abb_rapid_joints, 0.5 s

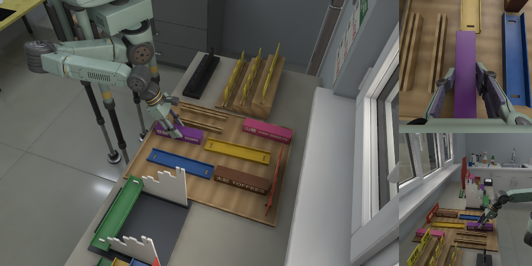R joints 105 104 -79 142 -76 56 8, 578 -95 48, 42 25 -87, 50 -87 0, 41. Torso joints 618. Base. Camera 1171 -540 897, -47 44 -76, 69 73 0
MoveAbsJ [105.4,104.4,-79.2,141.6,-76.4,56.4,8.1], vmax, fine, tool0;
g_MoveTo 41.4;
Set_torso [617.6];
Set_base [0.0,0.0,0.0];

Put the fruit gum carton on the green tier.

MoveAbsJ [109.9,106.3,-73.2,138.1,-71.2,59.9,9.7], vmax, fine, tool0;
g_MoveTo 38.6;
Set_base [0.0,-0.2,0.0];
